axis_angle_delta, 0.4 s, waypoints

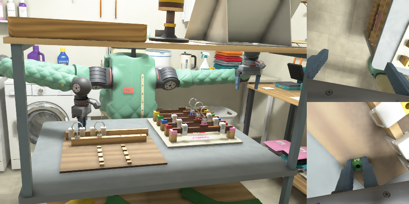R 588 -334 23, 0 0 -100, 91 -42 0, 17. L 516 565 208, 0 0 -100, 0 -100 0, 110. Base. Camera 1830 -345 500, -93 26 -26, 26 97 5

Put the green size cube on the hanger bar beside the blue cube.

right position: -0.4 4.6 3.3; rotation: -0.01 0.01 -1.00 5.9; gripper: 0.0
left position: 0.0 -0.1 0.1
base: 0.0 0.0 0.0
